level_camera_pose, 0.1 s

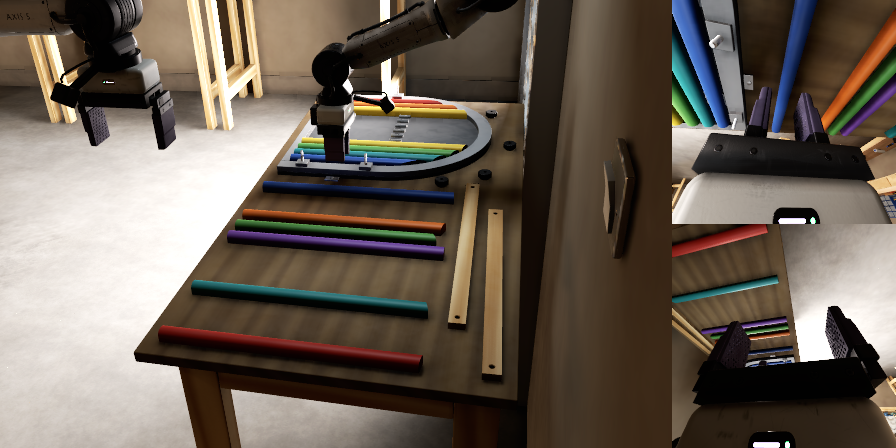R -309 371 910, 0 100 0, -97 0 24, 94. L -29 577 1275, -2 100 -6, -23 -7 -97, 30. Base. Camera 669, -3 50 86, 100 6 0
R423593478500600500403500524094 L493644569498600494477493403030 B500500500

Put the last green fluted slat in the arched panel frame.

L488644556499600496476495403030
